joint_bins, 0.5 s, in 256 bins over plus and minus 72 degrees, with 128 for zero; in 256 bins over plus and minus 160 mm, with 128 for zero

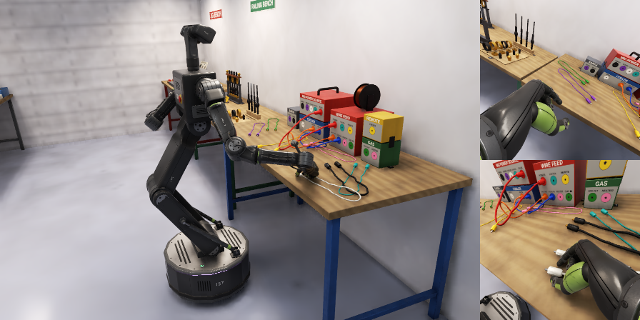R joints 4 44 19 61 93 -84 -34, 386 -452 813, -13 67 -73, 98 19 0, 13, tips 16 26 124, 16 66 125, 6 44 74, -10 40 66, -22 39 60. L joints -46 5 79 125 102 -73 10, 162 442 970, 54 -61 -58, -75 -67 0, 19, tips 14 -23 124, 15 -71 125, 6 -43 74, -10 -40 66, -21 -39 59. Torso joints 449. Base. Camera -385 -1796 1457, 31 89 -34, 94 -35 -5

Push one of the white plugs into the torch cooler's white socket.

127 129 129 130 128 128 130 22 128 131 128 128 125 128 128 128 128 128 128 128 128 128 128 128 128 128 128 128 128 128 50 128 128 128 128 128 128 128 128 128 128 128 128 128 128 128 128 128 128 128
